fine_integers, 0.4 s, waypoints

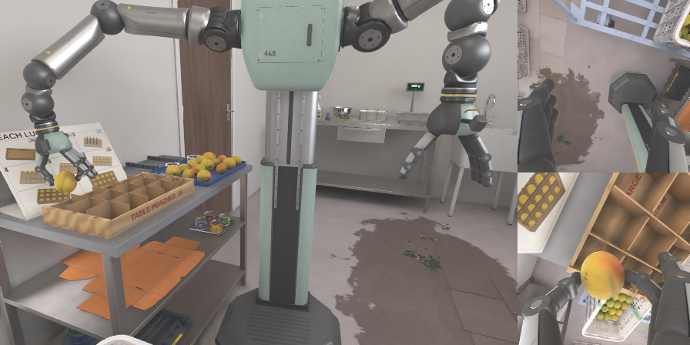R 332 -665 140, -7 14 -99, -40 90 16, 55, tips 0 -38 145, 23 79 145, 0 34 146, -23 84 143. L 432 364 255, 0 0 -100, 0 -100 0, 126, tips 0 76 145, 23 -74 147, 0 -74 147, -23 -74 147. Base. Camera 1098 89 421, -95 -17 -27, -18 98 2
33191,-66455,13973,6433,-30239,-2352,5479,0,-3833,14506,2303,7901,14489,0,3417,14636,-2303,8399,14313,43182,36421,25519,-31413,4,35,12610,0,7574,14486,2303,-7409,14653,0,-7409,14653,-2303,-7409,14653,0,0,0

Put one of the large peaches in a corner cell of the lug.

33934,-66546,13482,6333,-30322,-2301,4017,0,-2543,14309,2303,7966,14451,0,1537,14246,-2303,8843,14053,43132,36409,25579,-31422,2,44,12610,0,7576,14485,2303,-7410,14652,0,-7410,14652,-2303,-7410,14652,13,6,2
